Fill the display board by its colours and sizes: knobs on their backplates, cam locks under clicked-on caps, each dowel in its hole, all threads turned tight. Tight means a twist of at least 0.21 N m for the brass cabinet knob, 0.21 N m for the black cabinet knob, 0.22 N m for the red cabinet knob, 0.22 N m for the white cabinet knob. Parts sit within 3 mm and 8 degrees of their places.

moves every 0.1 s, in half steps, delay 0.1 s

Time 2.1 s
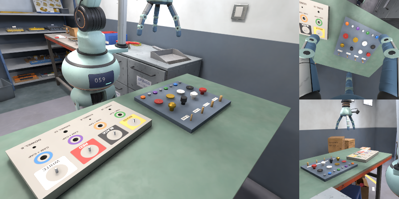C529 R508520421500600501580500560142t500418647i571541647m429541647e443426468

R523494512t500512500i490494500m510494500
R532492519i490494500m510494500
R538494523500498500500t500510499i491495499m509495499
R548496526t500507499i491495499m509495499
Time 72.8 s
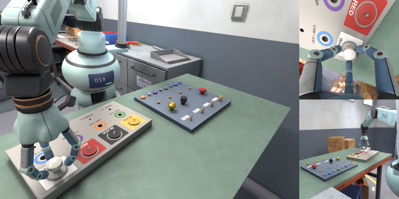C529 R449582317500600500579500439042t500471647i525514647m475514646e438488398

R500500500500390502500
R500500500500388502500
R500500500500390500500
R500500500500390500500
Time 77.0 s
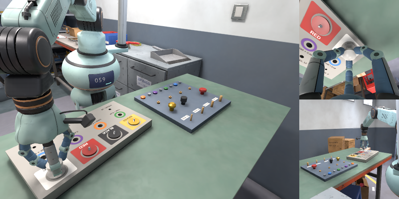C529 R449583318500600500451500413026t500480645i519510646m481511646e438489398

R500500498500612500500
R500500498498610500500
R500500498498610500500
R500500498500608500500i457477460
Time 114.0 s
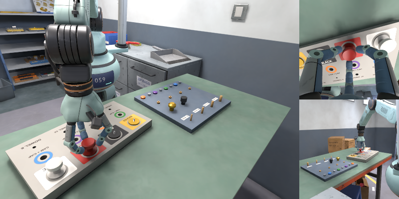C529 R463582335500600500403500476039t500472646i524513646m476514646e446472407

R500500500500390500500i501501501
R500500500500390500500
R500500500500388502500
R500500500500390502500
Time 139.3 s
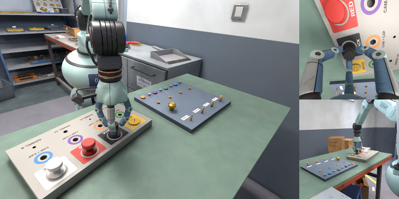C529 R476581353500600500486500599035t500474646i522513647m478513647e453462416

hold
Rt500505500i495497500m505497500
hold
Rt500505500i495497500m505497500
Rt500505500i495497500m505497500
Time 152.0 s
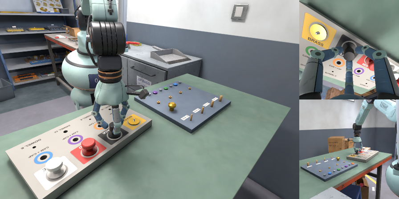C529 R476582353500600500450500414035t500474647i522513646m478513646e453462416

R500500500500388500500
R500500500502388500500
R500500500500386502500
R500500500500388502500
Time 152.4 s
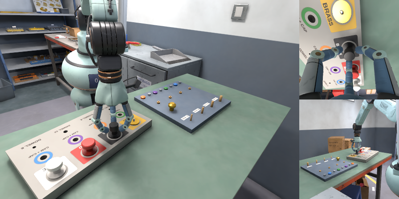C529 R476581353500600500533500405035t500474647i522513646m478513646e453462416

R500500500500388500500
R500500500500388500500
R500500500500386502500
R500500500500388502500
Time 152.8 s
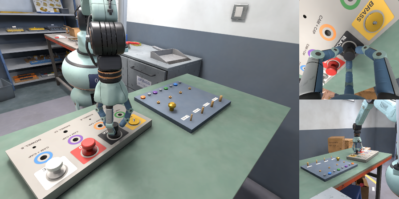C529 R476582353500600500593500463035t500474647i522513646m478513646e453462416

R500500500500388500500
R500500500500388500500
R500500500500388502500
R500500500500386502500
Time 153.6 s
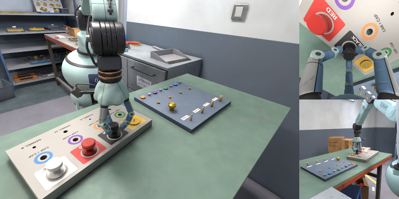C529 R476581353500600500525500597035t500474647i522513646m478513646e453462416

R500500500500450500500
hold
hold
hold
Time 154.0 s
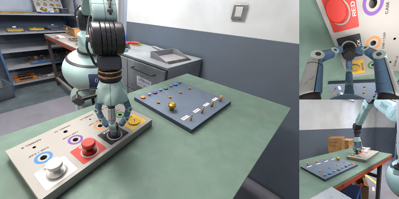C529 R476581353500600500484500599035t500474647i522513646m478513646e453462415

Rt500505500i497498501m504498501
hold
Rt500505500i496497500m504498500
Rt500505500i495497500m505497500
Rt500501500i495497500m505497500
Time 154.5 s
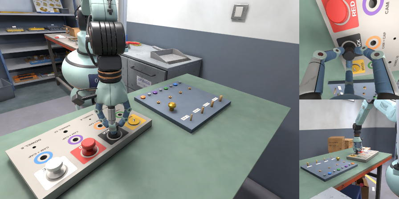C529 R476581353500600500484500599029t500478647i520512647m480511647e453462416

Ri499500500m502499500
Rt500516492i482489489m518490489
Rt500530482i466480473m533481473
Rt500538473i458475458m542476458
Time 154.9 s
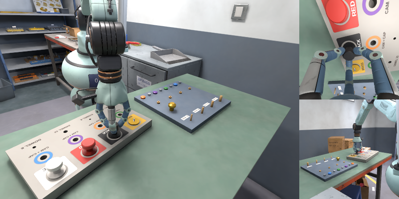C529 R476582353500600500485500599022t500481646i517510647m484509647e453462416

hold
R500498500500518500500m540476460
R498498500500552500500t500536475i459475460
R498498500500584500500
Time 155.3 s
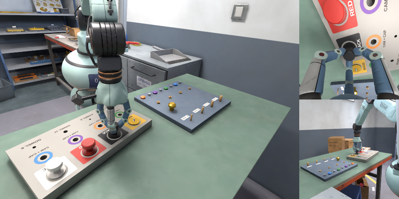C529 R476582353500600500496500600020t500482646i516510646m485509646e453462415

R500498500500602500500
R500498500500610500500
R500498500500614500500
R500500500500614500500
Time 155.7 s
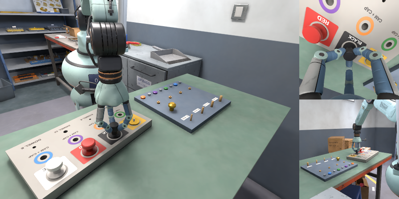C529 R476582353500600500567500574020t500482646i516510646m485509646e453462415

R500500502500612498500
R500498502500614498500
R500500500500614500500
R500500500500612500500
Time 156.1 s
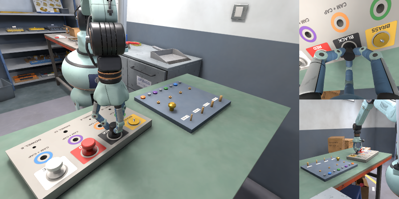C529 R476582353500600500600500498020t500482646i516510646m485509646e453462415

R500500500500612500500
R500500500500614500500
R500500500500612498500
R500500500498612498500
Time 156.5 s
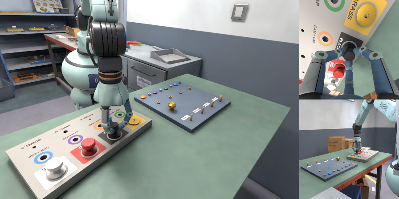C529 R476582353500600501565501424020t500482646i516510646m485509646e454463415

R500500500498614500500
R500500500500612500500
R500500500500614498500t500535475i460474459
R500500500500612498500
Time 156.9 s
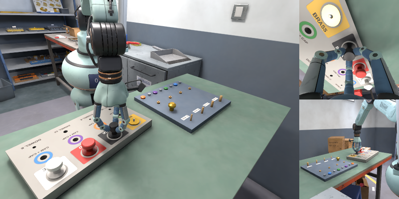C529 R476582353500600500484500401020t500482646i516510646m485509646e453463415

R500500500500614500500
R500500500500614500500
R500500500500612500500
R500500500500612500500
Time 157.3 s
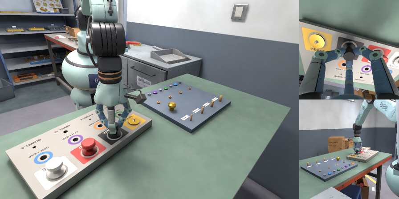C529 R476582353500600500415500447020t500482645i516510646m485509646e453463415

R500500500500614500500
R500500500498606500500
R500500500498594500500
R500500500500568500500
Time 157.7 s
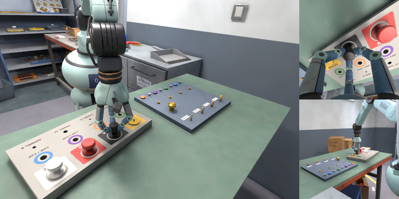C529 R476582353500600500403500526020t500482645i516510646m485509646e453462415

R500500500500534500500
R500500500500508500500
hold
hold
Rt500520490i476484484m524486484
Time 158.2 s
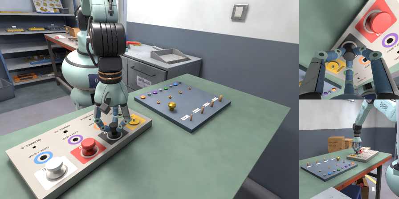C529 R476582353500600500412500547020t500482646i516510646m485509646e453462415

R500498500t500501500i499500500m501500500
Rt500498500i501501500m499501500
R500498500500494500500t500496500i503502500m497502500
R498500500500464500500t500496499i503501499m497502499
R498500500500430500500
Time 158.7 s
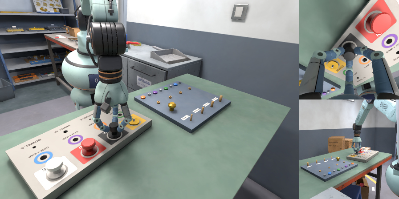C529 R476582353500600500411500545026t500479646i519511647m482511646e453462416

R500500500500408500500t500499500i502501500m498501500
R500500500500394502500t500499501m498501501
R500500500500388502500t500499501i502501501m498501501
R500500500500386500500t500498501
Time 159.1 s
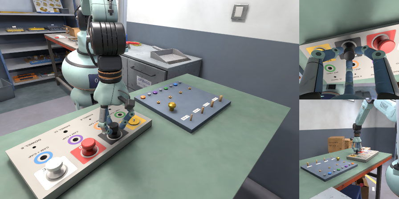C529 R476582353500600500404500471032t500476646i521512646m480512646e453462416

R500500500502388500500m498500500
R500500500500388502500t500499500
R500502498500388500500m499500500
R500500500500388500500
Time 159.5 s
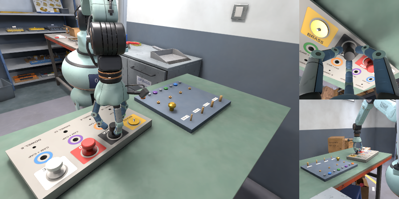C529 R476582353500600500460500408035t500474647i522513647m478513646e453462416

R500500500500388502500
R500500500500386502500
R500500500500386500500
R500500500500386500500
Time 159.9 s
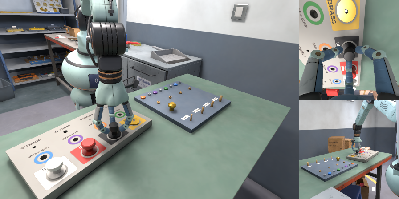C529 R476582353500600500543500410035t500474647i522513647m478513646e453462415

R500500500500388502500
R500500500500388502500
R500500500500386502500
R500500500500386500500
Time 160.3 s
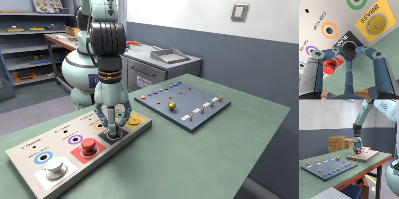C529 R476582353500600500596500473035t500474647i522513647m478513646e453462416

R500500500502386500500
R500500500500388502500
R500500500500388502500
R500500500500388500500
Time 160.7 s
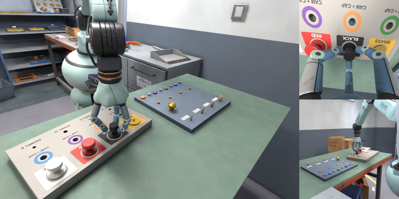C529 R476582353500600500583500555035t500474647i522513647m478513646e453462415

R500500500500388500500
R500500500500390500500
R500500500500400500500
R500500500500414500500
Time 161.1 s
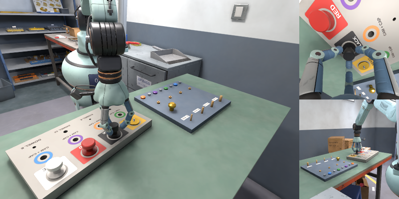C529 R476582353500600500524500597035t500474647i522513647m478513646e453462415

R500500500500450500500
R500500500498484500500
hold
R500500500500500500500
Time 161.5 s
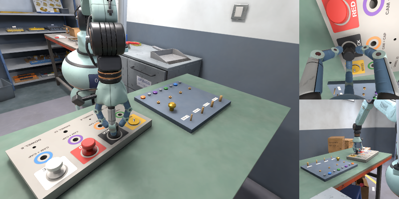C529 R476582353500600500484500599035t500474647i522513647m478513646e453462415

hold
R500500500t500505500i495497500m504498500
hold
Rt500505500i495497500m504498500
Rt500505500i495497500m504498500
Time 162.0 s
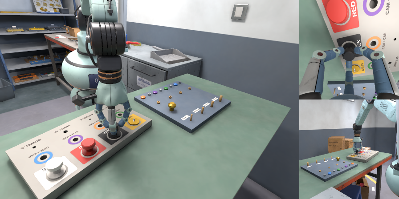C529 R476582353500600500484500599027t500478647i518511647m481511646e453462415

Rt500501500i499499500m504498500
Rt500501500i498499499m501500500
Rt500516492i480488488m518489489
Rt500527484i467481475m531482477
R500500500500506500500t500528483i466480473m532481475
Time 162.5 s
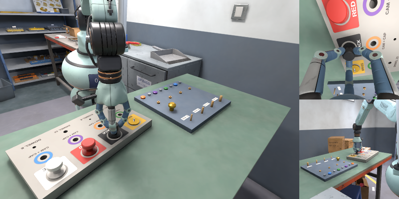C529 R476582353500600500484500599022t500481646i516509647m483510646e453462415

R500500500500536500500i467481474
R500498500500570500500
R500498500500592500500
R500498500500606500500t500528483i466480472m533480474
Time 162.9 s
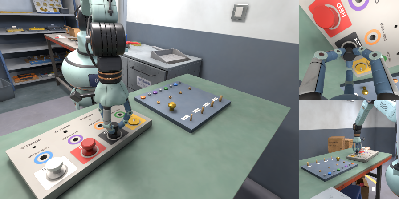C529 R476582353500600500520500598021t500482646i515509646m484510646e453462415

R500498500500612498500t500531480i463478467m536478469
R502500500500612498500t500534477i460476462m539476464
R500500500500614500500t500535475i458476459m540475461
R500498500500614500500
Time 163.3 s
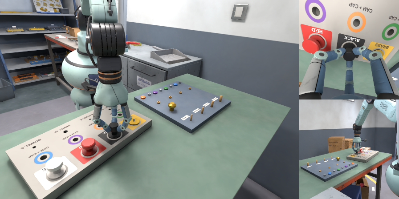C529 R476582353500600500586500550020t500482646i516509646m485510645e453462415

R500498500500612500500
R500498500500614498500
R500498500500612498500
R500498500500612500500
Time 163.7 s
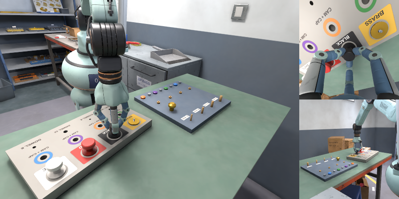C529 R476582353500600500595500468020t500482645i516509646m484510645e453463415

R500498500500614500500
R500500500500612500500
R500500500500612500500
R500500500498614500500
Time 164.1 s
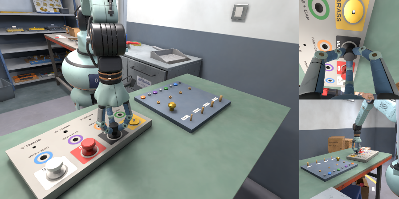C529 R476582353500600500537501407020t500482645i516509646m484510645e454463415

R500500500498612498500
R500500500500612498500
R500500500500614500500t500532479i461478465m536476467
R498500500500614500500t500534476i458477459m539474461
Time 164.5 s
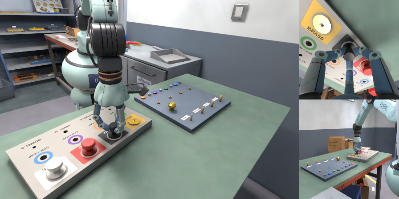C529 R476582353500600500455500411020t500482645i516509646m485510645e453463415

R498500500500614498500
R500500500500614498500
R500500500500614500500
R500500500500612500500m537473462
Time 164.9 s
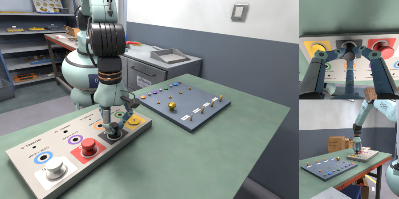C529 R476582353500600500403500476020t500482645i517507646m487512645e453463415

R500500498500602500500i455481459m534471463
R500500496500586500500i453485459m531468464
R500498496500552500500i451487458m529466464
Rt501534475i452490460m528463463
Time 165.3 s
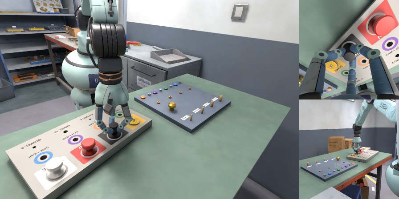C529 R477583353500600500410500543020t500483645i519499645m492517644e454463415

Rt501534476i452492461
Rt501534476i452493461m527461462
R498498500500504500500t501533477i452495463m525460463
R498498500500518500500t501531479i453497466m523460466
R498498500500530500500t502530481i454499469m521459469
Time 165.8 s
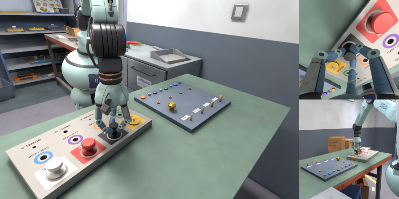C529 R477583353500600500411500547020t500483645i519499645m492517644e454463415

R498498500500522500500t502529482i455501471m519459470
Rt502528482i455503471m518458470
Rt502528483i455504472m517457471
Rt502527483i455506473
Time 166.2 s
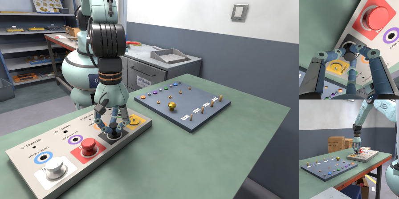C529 R477582353500600500418500558020t500483645i519499645m492517644e453463415

Rt502521489i461500477m519466476
R498498500500490500500t501508497i487498495m509488494
R498498502500478500500t500499500i501500500m500501500
R500498502500484502500t500497499i503502500m498501500
R500496500t500496499i504503500m497502500
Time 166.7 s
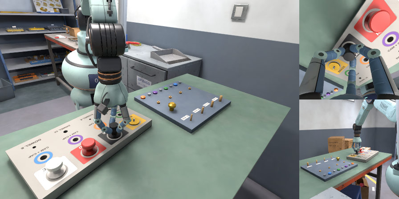C529 R476582353500600500413500550024t500480646i520499646m490518645e453463415

R500478500t500488500i511511500m486504500
R502458504498496500500t500488501i509515501m484500501
R516440517500474500500t500493501i505512501m487498501
R535434533500450500500i500507501m493497502
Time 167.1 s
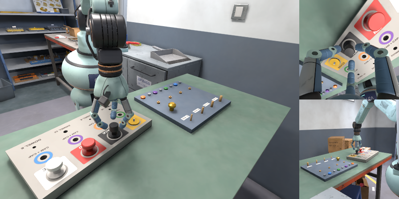C529 R477576354500600500411500546046t500468646i529512646m477519646e453460417

R559458551500440500500m497498501
R576486568500438500500
R583500573502440500500m500499500
R583500575502438500500
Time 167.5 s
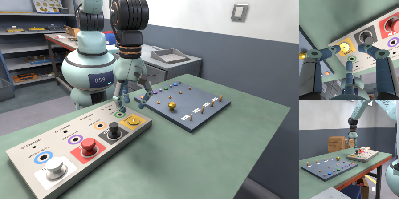C529 R491568366500600499400500502048t500468646i528516647m472517647e457452426

R583500573500438500500
R581502573500440500500
R581504573502440500500
R581508573502440500500
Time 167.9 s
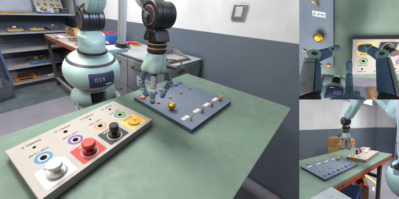C529 R509569383500600499410499456048t500468646i528516647m473516647e465450434

R576524570500440500500
R568540560500440500500
R544548540502448500500
R524544520502458498500
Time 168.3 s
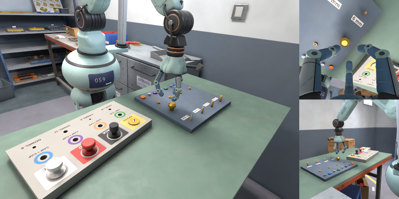C529 R524575397499600499438499421048t500468646i528516647m473516647e474453438

R509526507502474498500
hold
hold
hold
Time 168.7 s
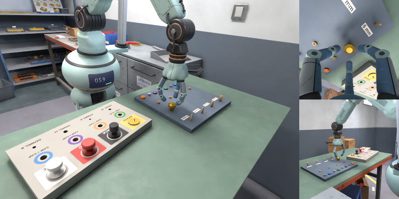C529 R526580399500600500452500412048t500468646i528516647m473516647e477456438

R502512500t500504500i495498500m504497500
R502526500
R502528500t500504500i495497500m504497500
R500524498t500504500i495497500m505497500
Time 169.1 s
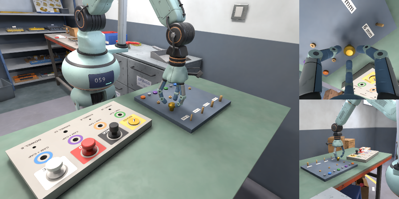C529 R526582399500600500452500413042t500471646i525515647m475514647e478458437

R500516498t500504500i495497500m505497500
R500508500t500504500i495497500m505497500
Rt500504500i495497500m505497500
Rt500504501i499499500m501500500
